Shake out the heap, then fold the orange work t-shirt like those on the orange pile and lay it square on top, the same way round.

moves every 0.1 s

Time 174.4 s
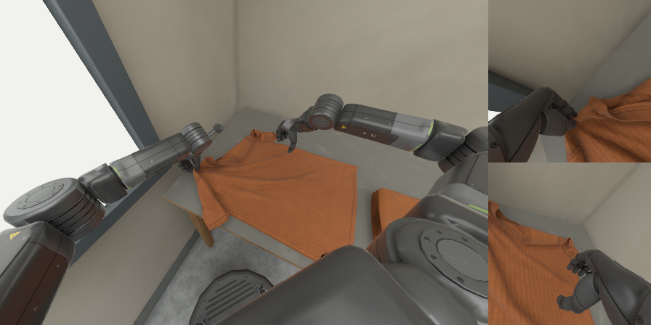C549 R540607366501600500462501593055t515512624i521582625m504582625r487583622l472585610e614555299 L452629354509599493577489437000t514460625i522448626m504448626r488452622l472451609e416572280 E475546

hold
hold
hold
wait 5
R493499503500499500500t500503500i500497500m500497500r500497500l500498500
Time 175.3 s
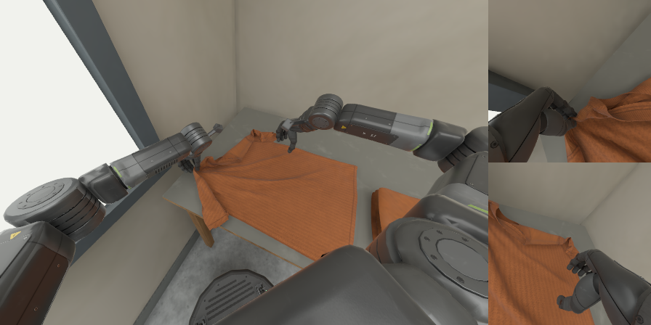C549 R540607366501600500462501593055t515512624i521582625m504582625r487583622l472585610e614555299 L452629354509599493577489437000t514460625i522448626m504448626r488452622l472451609e416572280 E475546

R486500508500498500500t500505500i500495500m500495500r500495500l500496500
R476502513500496500500i500495500r500495500
R471504517500495500500t500504500i500495500m500496500r500495500l500496500
R468506519501495500500t500507500m500499500l500496500
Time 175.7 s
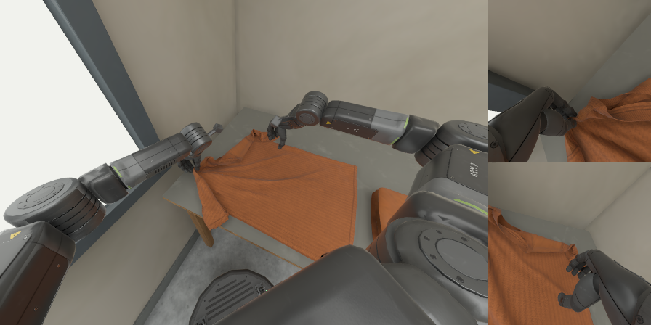C549 R531609373500600499457501590045t515517624i521576625m504577625r487577622l472580610e608556306 L452629354509599493577489437000t514460625i522448626m504448626r488452622l472451609e416572280 E475546

R468508519501495500500t500501500m500499500l500499500
R469511518501494500500t500505499i500496499m500498500l500498500
R470512518501494501500t500498500i501500500m500499500
R471514518501494501500t500499500i500501500
